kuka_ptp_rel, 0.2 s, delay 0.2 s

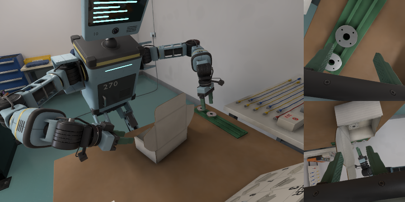R joints 112 53 -87 82 -40 69 -78, 558 -205 188, -7 82 -57, -100 -8 0, 46. L joints 127 59 -109 105 83 -72 56, 531 342 93, 17 3 -98, 16 -99 0, 80. Torso joints 392. Base. Camera 1008 -389 575, -72 51 -46, 61 79 -9

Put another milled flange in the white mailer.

L: PTP_REL {A1 -0.35, A2 0.36, A3 -0.04, A4 -0.29, A5 -0.29, A6 0.40, A7 -0.23}
